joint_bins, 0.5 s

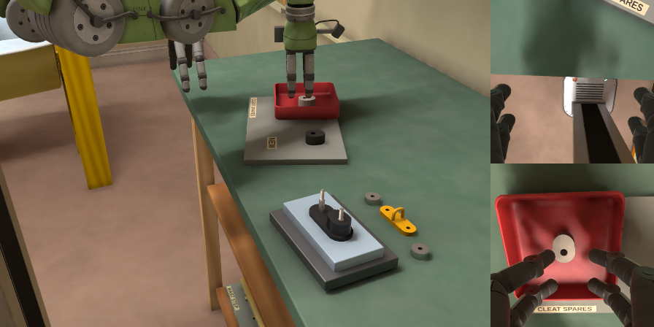R joints -27 28 41 32 136 126 -88, 582 54 67, 1 1 -100, -34 -94 -1, 35, tips 18 -25 147, 18 25 147, -18 25 147, -18 -25 146. L joints -9 -54 87 82 113 156 -148, 357 156 95, 0 0 -100, 0 -100 0, 126, tips 18 74 147, 18 -74 147, -18 -74 147, -18 74 147. Torso joints 840. Base. Camera 168 -927 491, 24 83 -50, 95 -30 -3

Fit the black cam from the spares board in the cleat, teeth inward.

160 50 197 155 106 161 70 70 128 128 128 128 128 128 128 128 128 128 128 128 129 128 128 128 128 128 128 255 128 128 128 128 128 128 128 128 128 128 128 128 128 128 128 128
